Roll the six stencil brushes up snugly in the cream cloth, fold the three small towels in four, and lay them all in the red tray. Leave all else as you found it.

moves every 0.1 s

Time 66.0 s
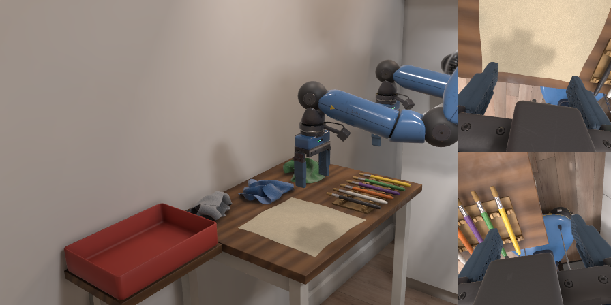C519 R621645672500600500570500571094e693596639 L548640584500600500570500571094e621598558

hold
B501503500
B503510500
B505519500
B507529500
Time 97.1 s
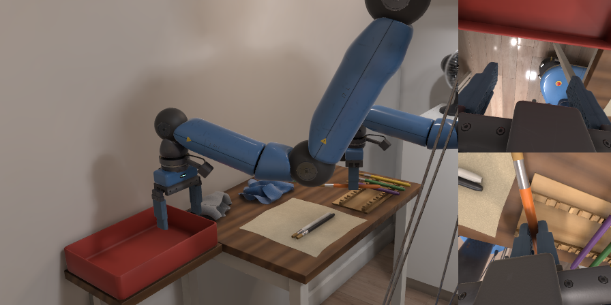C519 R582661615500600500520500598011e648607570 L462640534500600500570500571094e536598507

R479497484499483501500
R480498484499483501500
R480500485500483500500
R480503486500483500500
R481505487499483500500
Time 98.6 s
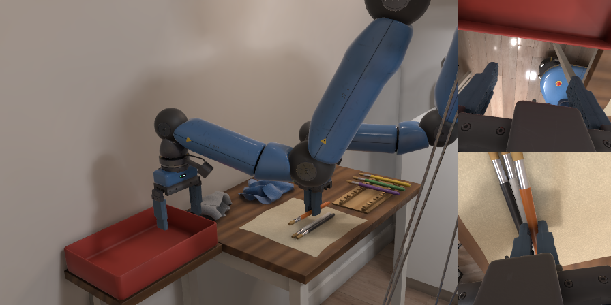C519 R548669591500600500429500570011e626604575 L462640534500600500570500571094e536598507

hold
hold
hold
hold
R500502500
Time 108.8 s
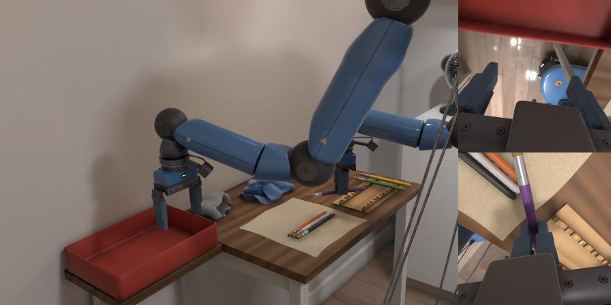C519 R572661608501600500482500598011e643607573 L462640534500600500570500571094e536598507

R480505481499483501500
R481506481499484500500
R480507482500484500500
R480507482500483500500
R481508481500483500500
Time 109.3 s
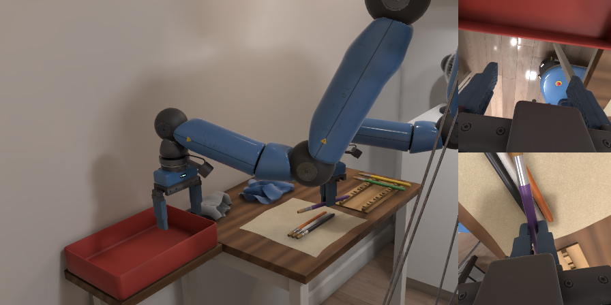C519 R560665597501600500449500586011e636606574 L462640534500600500570500571094e536598507

R481508481500484501500
R480508481499484501500
R481508482499485500500
R489505489500490500500
hold
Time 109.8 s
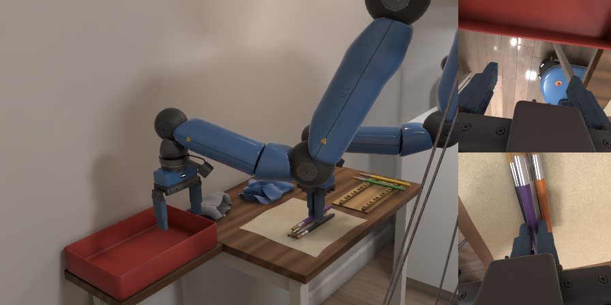C519 R550670588501600500428500569011e629605574 L462640534500600500570500571094e536598507

R500499500
hold
hold
hold
R500503500
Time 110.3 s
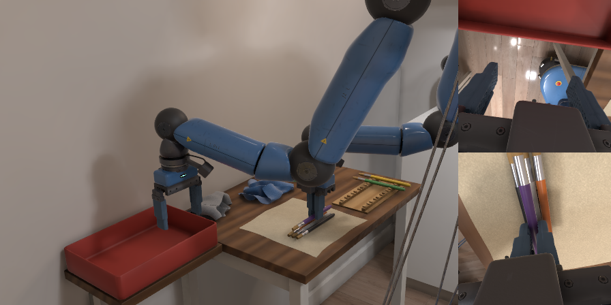C519 R550669588500600500428500569011e629605574 L462640534500600500570500571094e536598507

R501505500
R501505499
R501504499
R500504500
R500503500
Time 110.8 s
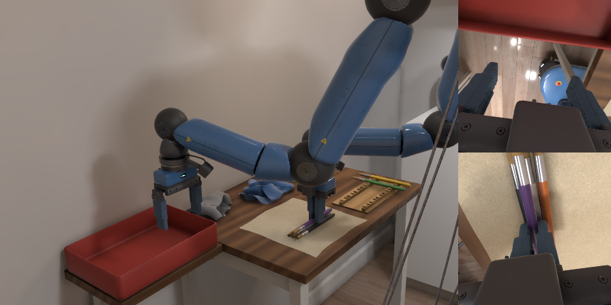C519 R551672588501600500428500569011e629605574 L462640534500600500570500571094e536598507

R500501500500500501500
hold
hold
hold
R500500500500500500508
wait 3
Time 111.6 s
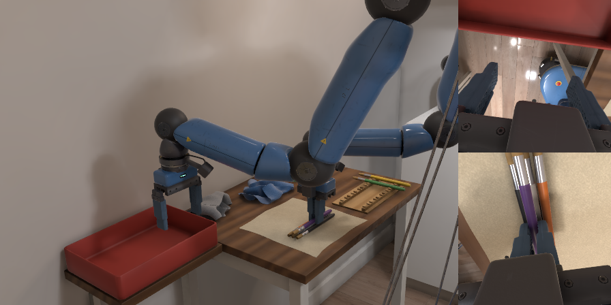C519 R551673588500600500428500569011e629605574 L462640534500600500570500571094e536598507

hold
hold
hold
hold
hold
hold
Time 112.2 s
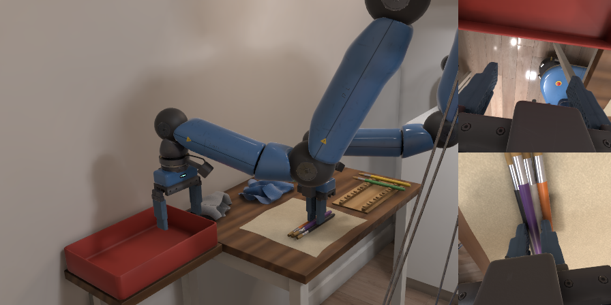C519 R551673588500600500428500569019e629605574 L462640534500600500570500571094e536598507

R500497500500500500503
R501491500
R501486500499500500505
R502483501
R501486501
